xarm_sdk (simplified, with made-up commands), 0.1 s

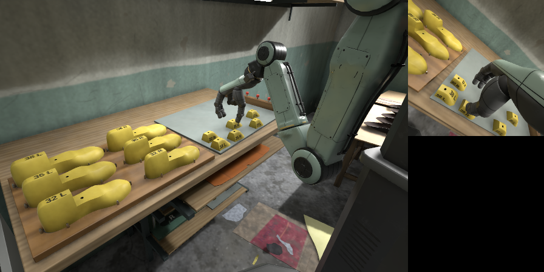R 435 115 113, -2 -1 -100, 87 49 -2, 55, tips 20 19 148, 31 94 150, 8 93 150, -13 48 79. Base. Camera -256 448 444, 83 -28 -48, -31 -95 2
arm.set_servo_cartesian([435.4, 114.7, 113.4, -178.6, -0.2, 119.5])
arm.set_gripper_position(406)
arm.move_thumb(20.0, 19.3, 148.5)
arm.move_index(30.9, 93.5, 149.9)
arm.move_middle(7.9, 93.3, 150.0)
arm.move_ring(-13.4, 48.3, 79.3)
base.move(0.0, 0.0, 0.0)

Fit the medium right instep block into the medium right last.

arm.set_servo_cartesian([439.6, 87.1, 91.3, -178.5, 0.3, 119.3])
arm.set_gripper_position(404)
arm.move_thumb(19.9, 19.4, 148.5)
arm.move_index(30.9, 93.4, 150.0)
arm.move_middle(7.7, 93.7, 150.0)
arm.move_ring(-13.4, 48.2, 78.7)
